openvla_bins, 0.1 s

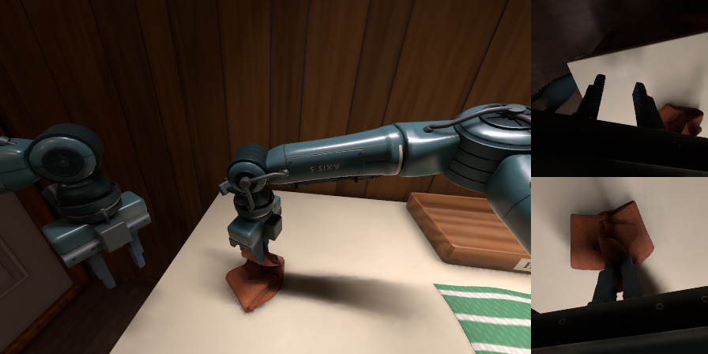R -9 158 447, 7 82 56, 50 -52 70, 8. L -237 154 359, 1 88 47, 58 -39 72, 37. Base. Camera 1210, 0 -88 -47

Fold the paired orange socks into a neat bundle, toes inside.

122 140 125 130 133 129 19 114 130 122 128 128 128 94 128 128 128
